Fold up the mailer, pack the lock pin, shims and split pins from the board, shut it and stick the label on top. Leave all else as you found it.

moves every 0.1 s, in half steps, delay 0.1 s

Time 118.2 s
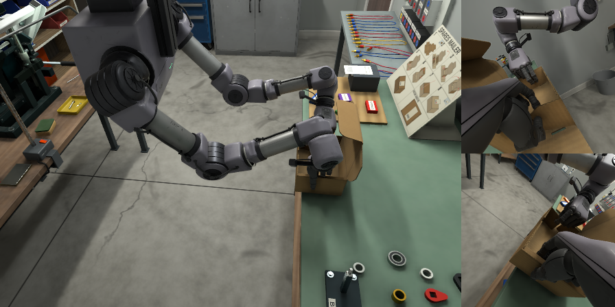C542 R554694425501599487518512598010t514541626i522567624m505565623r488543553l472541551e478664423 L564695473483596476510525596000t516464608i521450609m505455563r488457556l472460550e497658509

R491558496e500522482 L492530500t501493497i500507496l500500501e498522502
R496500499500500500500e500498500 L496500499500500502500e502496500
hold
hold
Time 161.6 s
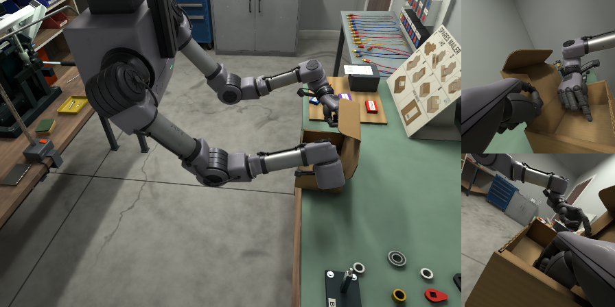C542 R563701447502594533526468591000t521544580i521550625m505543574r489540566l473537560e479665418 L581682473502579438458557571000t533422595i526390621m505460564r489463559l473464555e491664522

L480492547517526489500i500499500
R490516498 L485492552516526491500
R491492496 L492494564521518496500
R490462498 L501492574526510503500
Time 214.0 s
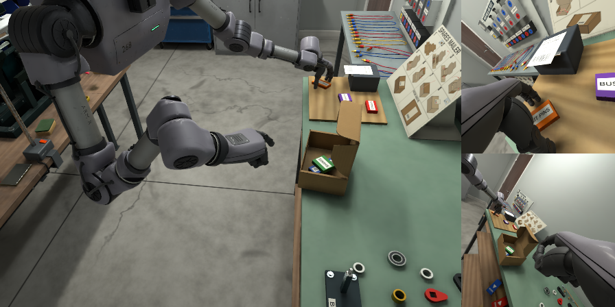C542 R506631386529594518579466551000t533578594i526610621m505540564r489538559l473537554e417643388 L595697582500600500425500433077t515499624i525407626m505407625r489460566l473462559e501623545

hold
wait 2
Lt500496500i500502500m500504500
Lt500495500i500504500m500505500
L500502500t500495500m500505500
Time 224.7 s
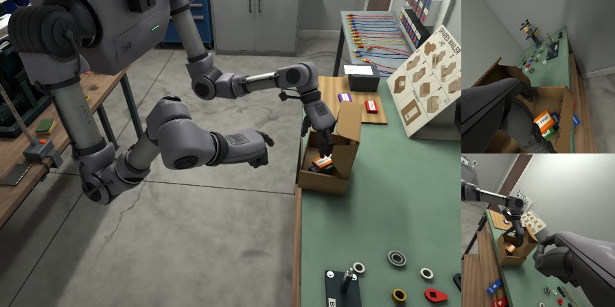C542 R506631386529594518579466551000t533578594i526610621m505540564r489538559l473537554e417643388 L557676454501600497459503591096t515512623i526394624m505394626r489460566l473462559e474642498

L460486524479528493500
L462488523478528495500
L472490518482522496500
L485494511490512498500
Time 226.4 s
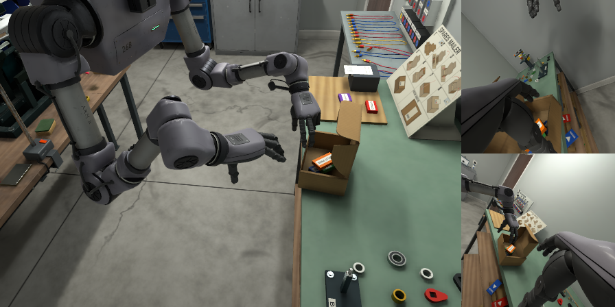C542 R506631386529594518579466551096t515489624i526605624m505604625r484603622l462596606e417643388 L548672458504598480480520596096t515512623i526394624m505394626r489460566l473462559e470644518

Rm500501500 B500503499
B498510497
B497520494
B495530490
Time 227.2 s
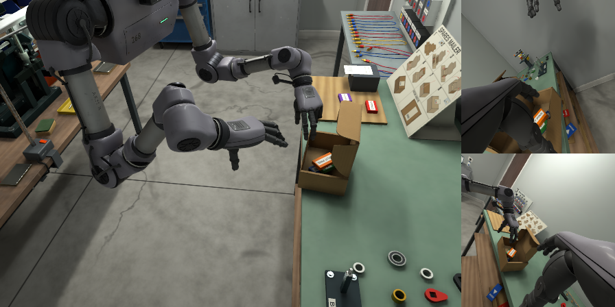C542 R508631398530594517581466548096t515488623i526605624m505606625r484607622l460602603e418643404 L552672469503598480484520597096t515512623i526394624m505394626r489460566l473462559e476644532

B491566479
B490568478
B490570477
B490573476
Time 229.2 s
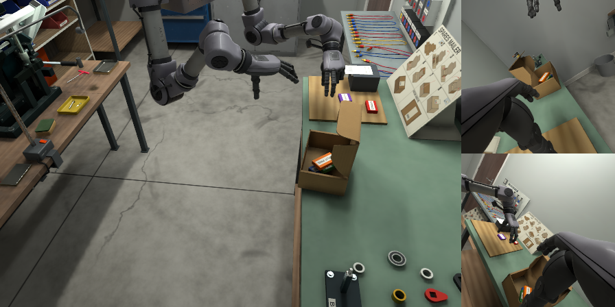C542 R526631469533594511589466530096t515488623i526605624m505606625r484607622l460602603e440643493 L584672529499598480504520598096t515512623i526394624m505394626r489460566l473462559e522644605

hold
R538514484502506511500 L499508475496506501500
R577528467504512519500 L499516449491512502500
R603528461505512524500 L504520433489514502500
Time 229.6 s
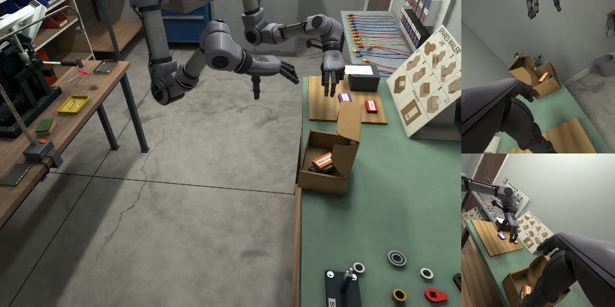C542 R530633467529595511591470527096t515488623i526605624m505606625r484607622l460602603e453642496 L583673526497597478507522597096t515512623i526394624m505394626r489460566l473462559e523644601

R600524462505512524500 L502518435489516502500
R600522462503512523500 L495522436489516502500
R604520463504512521500 L499520436489514502500
R606516461504512521500 L499520436489514502500
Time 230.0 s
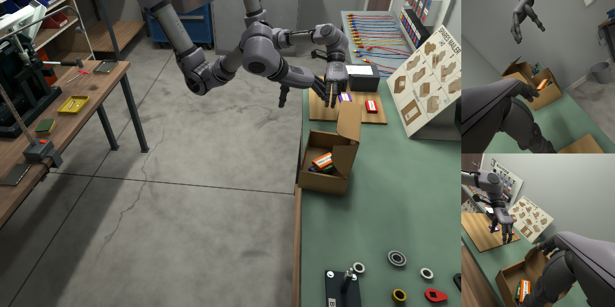C542 R548638460515598513596482520096t515488623i526605624m505606625r484607622l460602603e472636497 L584677514494596472516529594096t515512623i526394624m505394626r489460566l473462559e526643592

R607516459502512521500 L499520436489514502500
R605520459502512521500 L499520436489514502500
R598528462504514521500 L499520438491514502500
R568544470503514523500 L498518442492514500500
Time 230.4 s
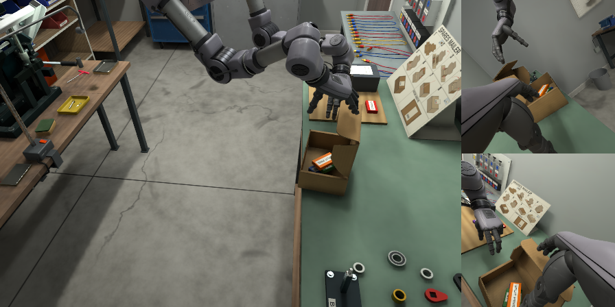C542 R569642452501599516599497512096t515488623i526605624m505606625r484607622l460602603e491622491 L584681500489593466525536590096t515512623i526394624m505394626r489460566l473462559e531639581

R533554478504514521500 L500514451492512500500
R508544491501510513500 L498510471
R501518496
hold
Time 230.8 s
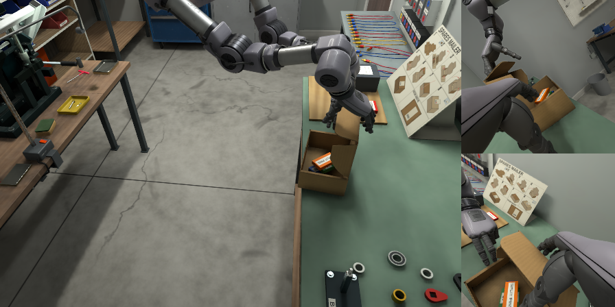C542 R577651447488597519599511503096t515488623i526605624m505606625r484607622l460602603e499611486 L583684490486591462532540586096t515512623i526394624m505394626r489460566l473462559e536634573

hold
hold
hold
L500510500
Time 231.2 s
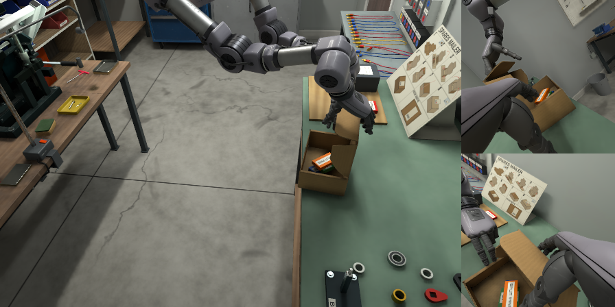C542 R577651447488598519599511503096t515488623i526605624m505606625r484607622l460602603e499612486 L583684490486591462532540586096t515512623i526394624m505394626r489460566l473462559e536634573

R498500502 L500520500
L500524500
R498500502500498502500 L500520500
R498500502 L500520500
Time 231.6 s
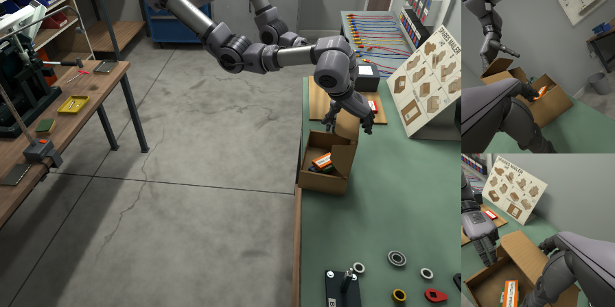C542 R577651447488598519599512503096t515488623i526605624m505606625r484607622l460602603e498612487 L583688490486591462532540586096t515512623i526394624m505394626r489460566l473462559e537634572

R495500503 L500518500498500500500
R480502508499500496500
R465506513500500492500
R454514513500500492500 L498508502m500503501
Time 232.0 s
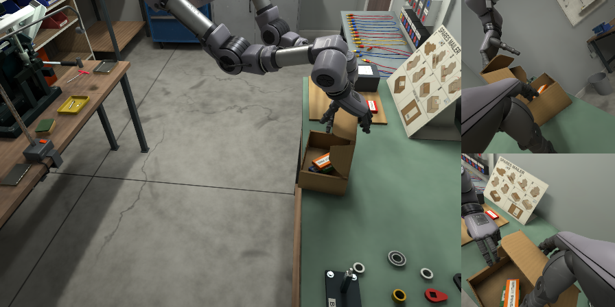C542 R573651449491598518600509503096t515488623i526606624m505606625r484607622l460602603e495617489 L584690490486591460532542585096t515512623i526392623m505391625r489460566l473462559e538634573

R457520511502500492500 Li500503501
R459526512504500491500 Lm500504501
R459532512504500489500 Li500504501m500505501
R461534512504500489500 L498506502504498501500
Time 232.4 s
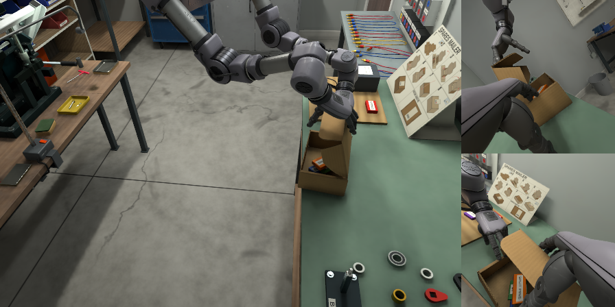C542 R566655451497598519600502503096t515488623i526608623m505606625r484607622l460602603e489624492 L584690490486591460532542585096t515512623i526392623m505391625r489460566l473462559e538633573

R463538512504500489500i500496501 Li500505501m500505501
R467542509504500489500
R468546507504500489500i500496501 Li499506502m500506502
R472546508504500491500i499493503 Li499508503
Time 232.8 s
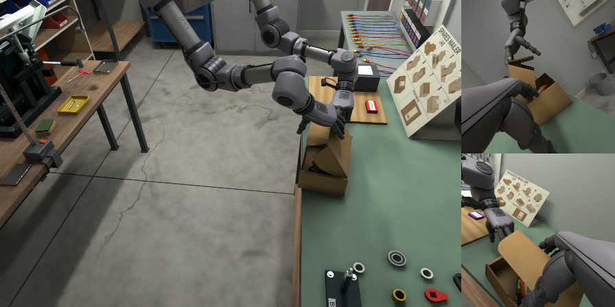C542 R560662453506597522600493503096t515488623i526607623m505606625r484607622l460602603e478632495 L584689489486591460531542585096t515512623i526394623m505392625r489460566l473462559e538634573

R476544507504500493500i499491503 Li499510503
R485530505 Li499511503
R493514503500500498500i499493501 Li499512503m500505501
R498504500 L499510504i499513503
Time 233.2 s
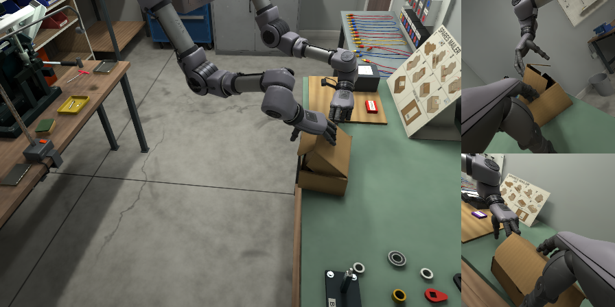C542 R556669454511597524599488503096t515488623i525601625m505606625r484607622l460602603e470636496 L584689489485590460531543585096t515512623i526396625m505394626r489460566l473462559e538634573

Ri499494502 Li499513503
Rt500501500m500498500r500498500l500499501
R500502500500500500500t500505501i500498500m500495500r500494500l501496502 Lm500503501
R504502499t500508501i500502499m500492500r501492500l501494503
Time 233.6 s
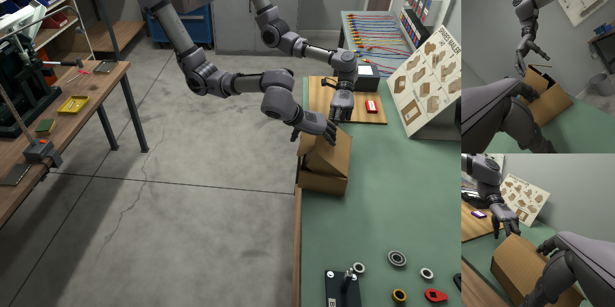C542 R556669454511597523599488503096t515489623i525599626m505605625r484605622l461601604e470637496 L584689489485590459531543585096t515512623i526397625m505395626r489460566l473462559e538634573

R506502499498500498500t500509501i500503499m500490500r501491500l501493503
R506502501t500510500m500489500r501490500l501494503 Lm500503500
R503504503499500496500t500510500m500501500r501489500l501494503
R503504503t500511500r501489500l502493502 Lm500502500
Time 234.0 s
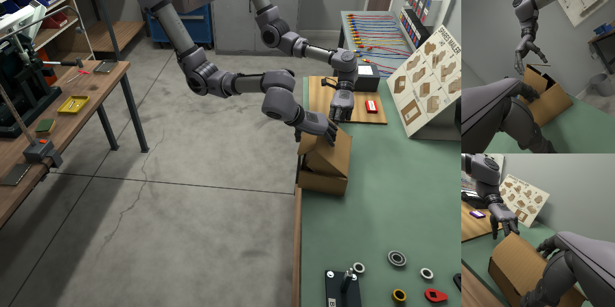C542 R558669454514596523599485503082t515503624i526602625m505597625r485591622l462592608e471636496 L584689489485590459531543585096t515512623i526398625m505395625r489460566l473462559e538634573

R503504503499500496500t500511500r500501500l502491501
R503504503499500496500t500506500l502492500
R503504503499500496500t500505500i500495501m500497500r500505500l498508498
R505502503499500496500t500504500 Lm500501501
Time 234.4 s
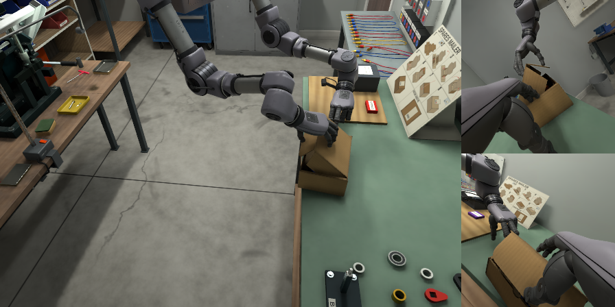C542 R558670454516596522598483503075t515511624i526602625m505600625r485592622l465582610e470637496 L584689489485590459531543585096t515512623i526398625m505395625r489460566l473462559e538634573

R505502503499500494500t500505500i500495501m500496500r500499500
R503502503497500493500t500505500i500496501r500500499l500501500
R504504501497500493500i500496500m500497500l500499500 Lm500501500
R506504501497500493500t500504499i500496500r500499500
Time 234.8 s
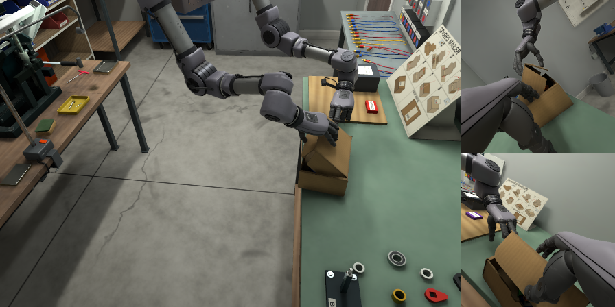C542 R559670454520596520598479503067t515515624i525598626m505596625r485593621l463592608e469637497 L584689489485590459531543585096t515512623i526398625m505394626r489460566l473462559e538634573

R505504503499500494500t500504499m500498500
R503504503497500493500t500505499i500497500m500498500l500499501
R503504503497500493500i500496500m500497500r500499500
R503504503497500493500r500499500l500498501
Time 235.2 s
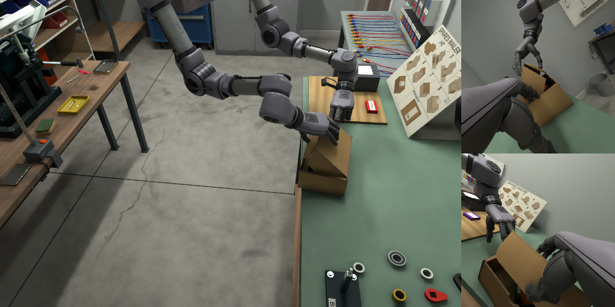C542 R561670454525595519596474504062t515517624i525595626m505593625r485592622l463590609e468638498 L584689489485590459531543585096t515512623i526397625m505394625r489460566l473462559e538634573

R505504503497500493500t501504500i500496500m500498500
R506504501498500491500t501505500m500498500r500499500l500498501
R506502501498500491500r500499500
R503502503498500491500t500505500i500497500m500498500r500499500l500498500
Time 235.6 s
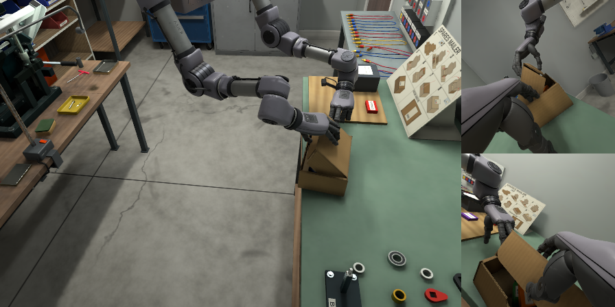C542 R562671454531594517595468504056t515520624i525592625m505590625r485591622l463587610e467639498 L584689489485590459531543585096t515512623i526397625m505394625r489460566l473462559e538634573

R503502503m500498500r500499500
Ri500497500m500498500r500499500l500498500
Rt500504499i500496500m500498500r500499500 Lm500501500
Rm500498500r500499500l500498500 Lm500501500
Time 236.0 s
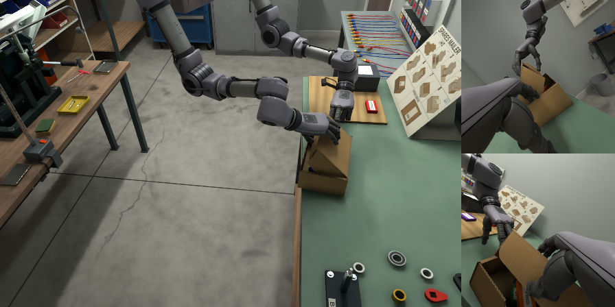C542 R562671454533593516594466504053t515521624i524591625m505588625r485590622l464585610e466639499 L584689489485590460531543585096t515512623i526397625m505394625r489460566l473462559e538634573

R500504502r500499500 Lm500501500
R494514501498500498500t500504500r500499500 Lm500500501
R488524499i500496501r500499500
R484532499498500498500i500496501m500498500r500499500
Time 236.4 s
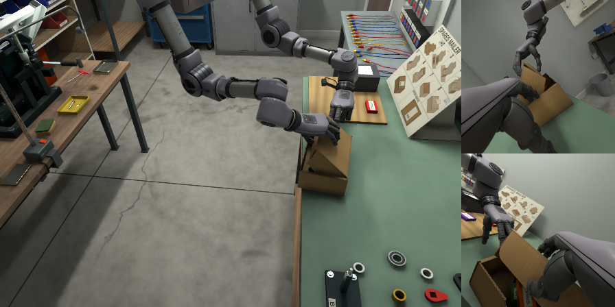C542 R562672454534593516593464504051t515522624i524590625m505587625r485589622l464584610e466639499 L584689489485590460531543585096t515512623i526397625m505394626r489460566l473462559e538634573

R484532499r500499500 Lm500501500
R482530500501502504500i500496500r500499500 Li499511503
R479526504503502513500i500497500r500499500
R478522506507500524500i501497500r500499500
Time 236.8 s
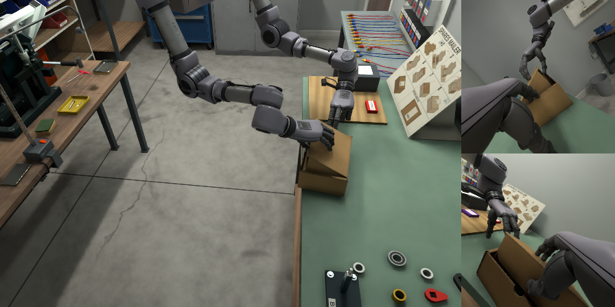C542 R559678454534593516594465504050t515523624i524589626m505588625r486588622l464584610e462640499 L584689490485590460531543585096t515512623i526397625m505393625r489460566l473462559e538634573

R478520506509500533500i501498500m500495500r500499500 Lm500501500
R478520508511500535500i500498500m500496500r500499500
R480520508511500533500t501500500i500497500m500495500r500499500l500499500 Li499511502
R487518505508500522500t501501500i500497500m500495500r500499500l500498500 Lm500501500
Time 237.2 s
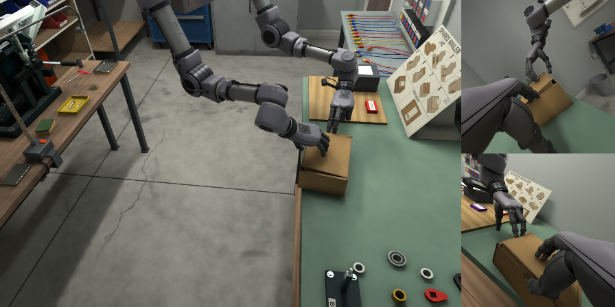C542 R553682456511597524599488502046t515525624i524586626m505587625r486587621l464583610e467638498 L584689489485590460531543585096t515512623i526397625m505393625r489460566l473462559e538634573

R495516503t501502499i500496500m500496500 Li499510502
Rt500503499i500496500m500496500l500498500
Rt500504499i500496500r500498501l500498500 Li499511503
R496510501t499489501i500495500m500493500r501493501l501496500 Li499512503
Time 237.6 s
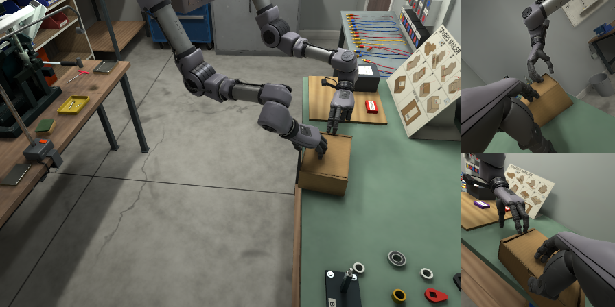C542 R553683456509597524600491502040t516528623i524581626m505583625r486587621l465581610e468638498 L584689489485590460531543585096t515512623i526397625m505393625r489460566l473462559e538633573

Rm500493500r501491500
R495510503501500504500m500494500r501489500
Rm500496500r501488500 Li499511502
Rr501488500
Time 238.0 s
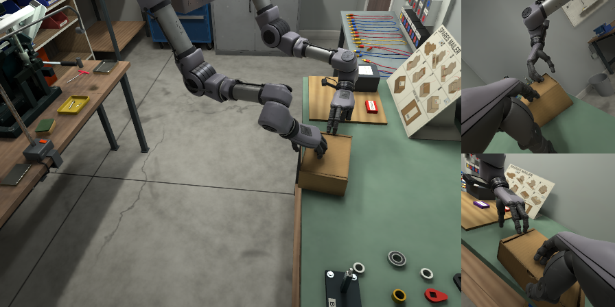C542 R554683456509597524600491502045t515517624i523577626m505577625r486582621l466578610e468638498 L584689489485590460531543585096t515512623i526397625m505393625r489460566l473462559e538634573

R498502502500500500500r501488500 L498502502500500500500
Rm500501500 Li499511503
Rm500503500 Li499511502
Li499507501
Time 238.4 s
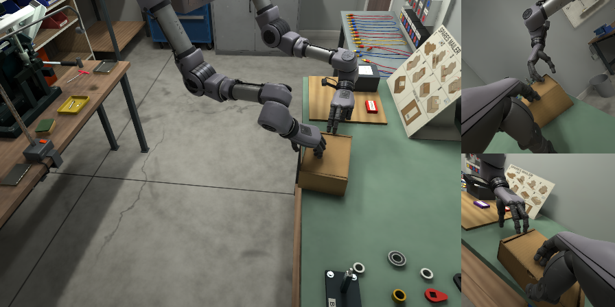C542 R553683456509597523599490502045t515517624i523577626m505575625r487572622l466578610e468638498 L584689489485590459531544584096t515512623i525403627m505394625r489460566l473462559e539634573

Rr500499500 Li499505501
Rr500501500 Li499506501
R496508501502500502500r500502500 L495510503506500499500i499505501m500499500
R491512502503500505500r500503500 L495516505509500498500i500504501
R491512502r500504501 L493518505509500498500
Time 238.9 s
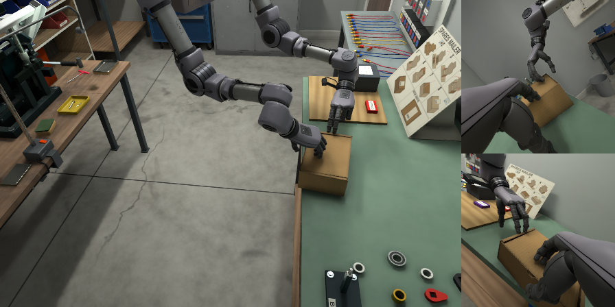C542 R553683456509597524600491502046t515517624i523577626m505577625r487572621l466578610e468638498 L584689489485590460531543585096t515512623i525402626m505394625r489460566l473462559e538633573

R491512502503500503500r500504501 L493516505
Rr500505501 Li499507501m500502500
Rm500499500r500505501
Rr500506502 L491512502m500503501
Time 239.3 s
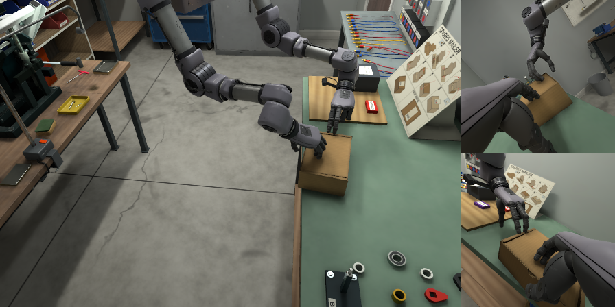C542 R553683456508597525600491502047t515517624i523577626m505579625r487574620l466578610e468638497 L584689490485591461531542585096t515512623i525399626m505392625r489460566l473462559e538633573

R489504504m500498500 L491490502i499509502
R484496507r499507502 L491462502507500497500i499508502m500503501
R484486509 L490446516i500502501m500501500
R486478507 L494444538i501491498
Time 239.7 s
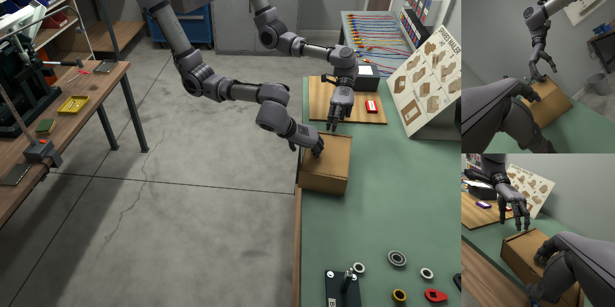C542 R551682456507597525600492502046t515517624i523577626m505577625r486580622l466578610e467639498 L583684490486592462531540586096t515512623i525406627m505395626r489460566l473462559e536635573

R472458498m500501500r500498500 L495450552i501489498m500499500
R450440487r500497499 L493454552m500499500
R431440477 L493468533i500496499
R420458471 L495488513
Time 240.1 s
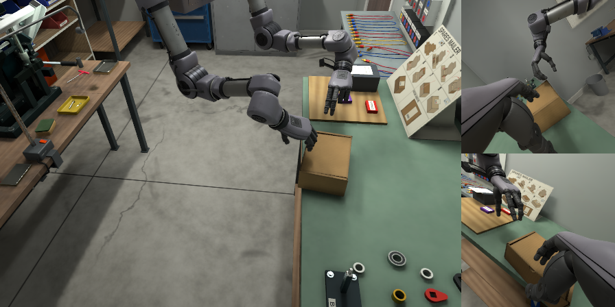C542 R543673455507597525600492502046t515517624i523577626m505578625r486578622l466578610e462640498 L582674500487592463532539586096t515512623i526396625m505394626r489460566l473462559e532639581

R409472466
R406482463
R404486463
R404488461
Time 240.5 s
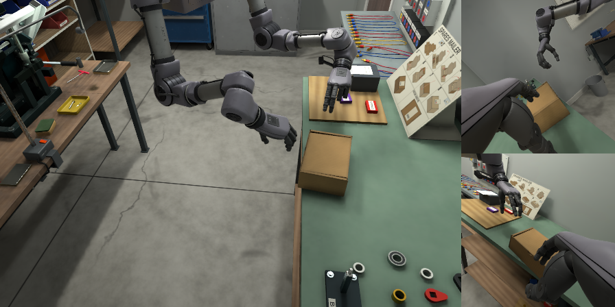C542 R522667448507597525600492502046t515517624i523577626m505578625r486578621l466578610e438641486 L581673501486592463532539586096t515512623i526394624m505394625r489460566l473462559e531639583

R406488461
R408488464 L500500500
R436492476
hold
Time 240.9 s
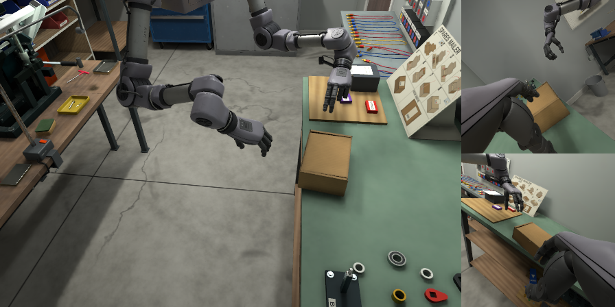C542 R505664440507597525600492502046t515517624i523577626m505578625r486578621l466578610e413632474 L581673501486592463532539586096t515512623i526394624m505394625r489460566l473462559e532639583

R500500500
hold
hold
B495498497
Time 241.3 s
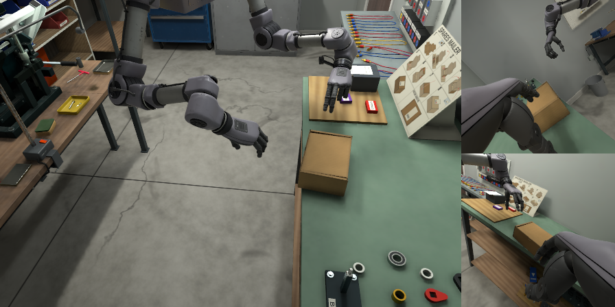C542 R504664440507596525600492502046t515517624i523577626m505578625r486578621l466578610e413632473 L581673501486592463532539586096t515512623i526394624m505394625r489460566l473462559e532639583

B484493491
B469488483
B457483476
B447479470
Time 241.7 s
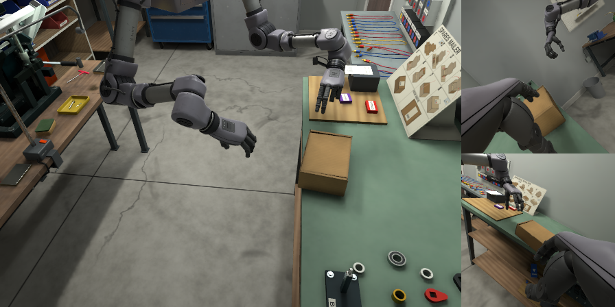C542 R493664441508596525600492499046t515517624i523577626m505578625r486578621l466578610e405632476 L571673499485592464535539585096t515512623i526394624m505394625r489460566l473462559e526639583

B443477468
B441477467
R498502502 B445479469
B452481473
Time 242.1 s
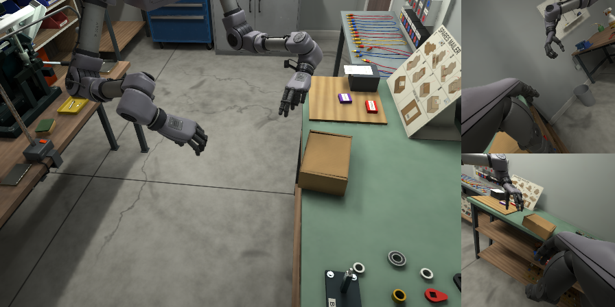C542 R456664447510596524599492489046t515517624i523577626m505578625r486578621l466578610e374632489 L540673498482592465542539582096t515512623i526394624m505394625r489460566l473462559e504639584

B463485479
B474489485
B488496493
hold
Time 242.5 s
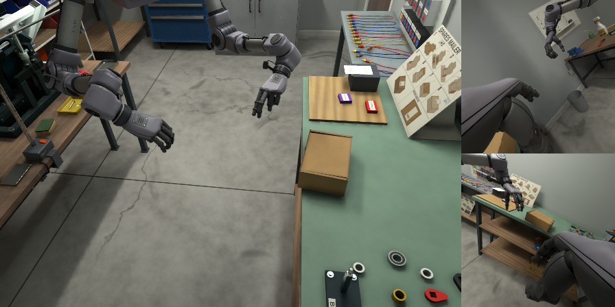C542 R434664452512596524598492484046t515517624i523577626m505578625r486578621l466578610e352632501 L521674498480592466547539579096t515512623i526394624m505394625r489460566l473462559e488639587

hold
hold
hold
hold
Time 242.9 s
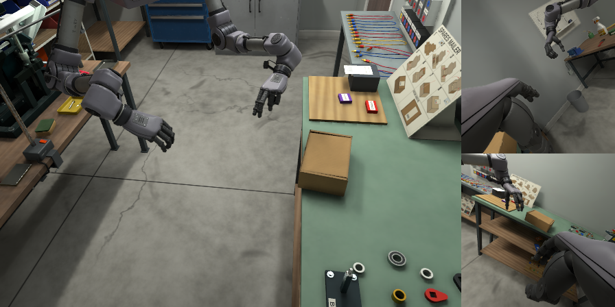C542 R435664452512596524598492484046t515517624i523577626m505578625r486578621l466578610e351632501 L522673498480592466547539579096t515512623i526394624m505394625r489460566l473462559e488639587

hold
hold
R500506500e500506500 L500506500e500506500
R500518500e500518500 L500518500e500518500
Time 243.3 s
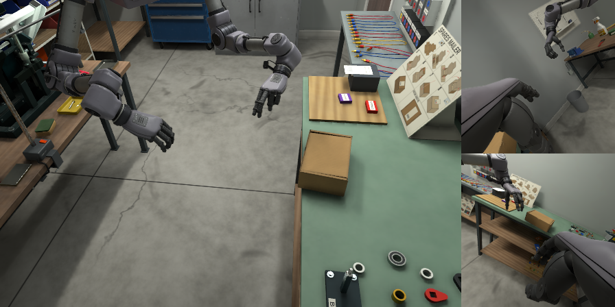C542 R435664452512596524598492484046t515517624i523577626m505578625r486578621l466578610e351632501 L522673498480592466547539579096t515512623i526394624m505394625r489460566l473462559e487639587

R500534500e500534500 L500534500e500534500
R500546500e502544502 L500546500e500542500
R500558500e503550505 L500558500e500546500
R500552500e502548502 L500552500e500546500
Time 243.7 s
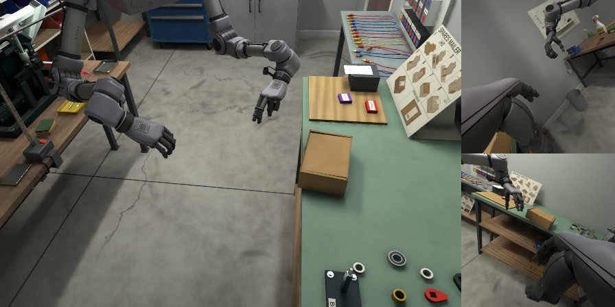C542 R435672452512596524598492484046t515517624i523577626m505578625r486578621l466578610e351638501 L522681498480592466547539579096t515512623i526394624m505394625r489460566l473462559e487645587

R500548500e500546502 L500546500e500546500
R500542500e500544500 L500542500e500544500
R500542500e500544500 L500542500e500544500
R500542500e500544500 L500544500e500544500
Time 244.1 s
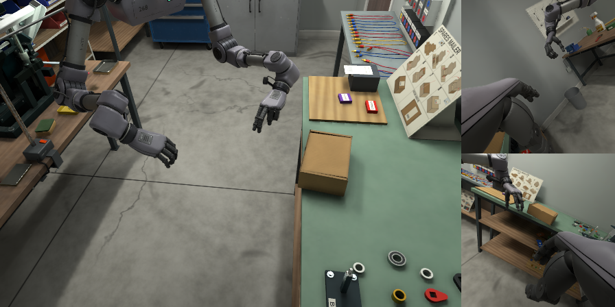C542 R435683452512596524598492484046t515517624i523577626m505578625r486578621l466578610e352650502 L522692498480592466547539579096t515512623i526394624m505394625r489460566l473462559e487657587

R500544500e500544500 L500544500e500544500
R500546500e500544500 L500546500e500544500
R500542500e500542500 L500542500e500544500
R500538500e498542498 L500538500e500544500
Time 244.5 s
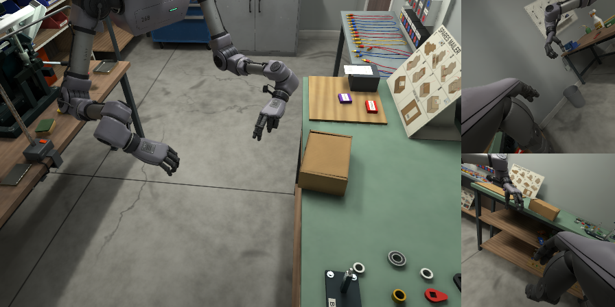C542 R435692452512596524598492484046t515517624i523577626m505578625r486578621l466578610e352657502 L522701498480592466547539579096t515512623i526394624m505394625r489460566l473462559e487664587

R500530500e495540495 L500530500e500546500
R500516500e497524495 L500516500e500528500
hold
hold
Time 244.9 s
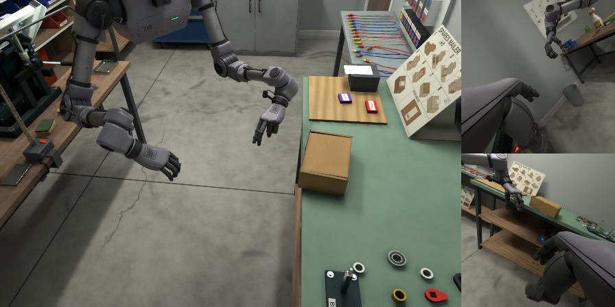C542 R435696452512596524598492484046t515517624i523577626m505578625r486578621l466578610e351665501 L522706498480592466547539579096t515512623i526394624m505394625r489460566l473462559e487672587

hold
hold
L503500505500498500500i500503501
L523492525497484497500t500497501i499506501m500504500
L543482548493470496500t500493501i499509501m500507500
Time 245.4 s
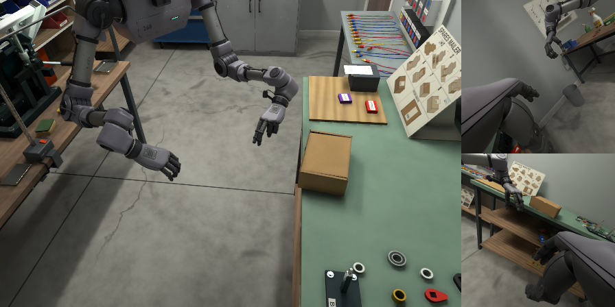C542 R435697452512596524598492484046t515517624i523577626m505578625r486578621l466578610e351664501 L522705498480592466546539579096t515512623i526395625m505394625r489460566l473462559e487672588

L553476560491464494500t500491501i499510500m500510500
L554474561491462494500t500490500i499510500m500510500
L557474559491460494500t500490500i499510500m500510500
L555474559491462496500t500489500i499510500m500510500
